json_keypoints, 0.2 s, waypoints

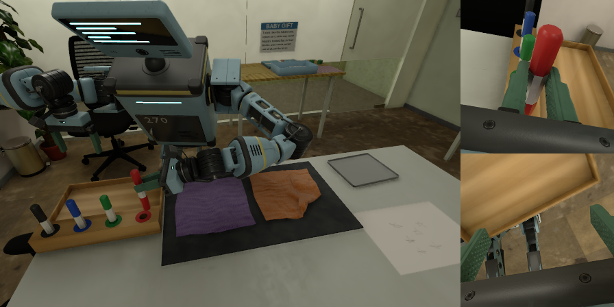R 381 -205 960, 0 -1 -100, -1 -100 1, 110. L 503 37 925, 17 -95 -27, -98 -18 1, 19. Base. Camera 976 331 1351, -83 -7 -55, -8 100 -2
{"right": {"points": [380.7, -203.8, 1079.7, 381.6, -140.2, 958.9, 380.5, -270.2, 960.5]}, "left": {"points": [483.0, 150.2, 957.4, 483.8, 33.0, 924.8, 522.6, 40.0, 924.6]}, "base": [0.0, 0.0, 0.000]}

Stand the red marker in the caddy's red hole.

{"right": {"points": [380.4, -203.6, 1079.9, 381.3, -140.0, 959.1, 380.2, -270.0, 960.6]}, "left": {"points": [491.9, 141.5, 943.4, 494.9, 23.5, 915.3, 529.9, 29.8, 915.2]}, "base": [-0.1, 0.1, 0.000]}
